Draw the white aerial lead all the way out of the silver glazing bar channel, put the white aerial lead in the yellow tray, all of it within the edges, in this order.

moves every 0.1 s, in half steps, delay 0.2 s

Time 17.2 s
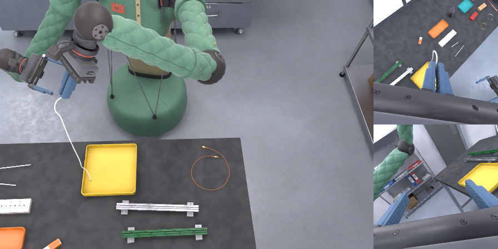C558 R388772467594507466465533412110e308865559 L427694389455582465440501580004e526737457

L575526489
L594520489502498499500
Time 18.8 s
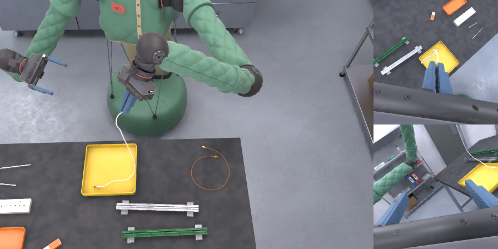C558 R388772467594507466465533412110e308865559 L457729402459584463434500575004e563766466

R501496502 L416540533500494500500
R503500503 L415552523500492500500
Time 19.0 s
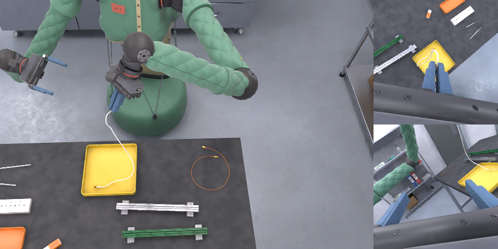C558 R388772467594507466465533412110e308866558 L448734407461584462432500573004e558768464

L419552506499490503500
L425558493499488503500
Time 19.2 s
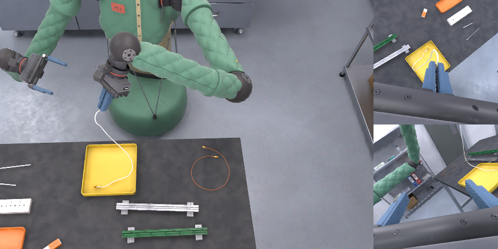C558 R388772467594507466465533412110e308866559 L438739410462584462430500571004e553770462

L436568477498486501500
L456576463498484501500
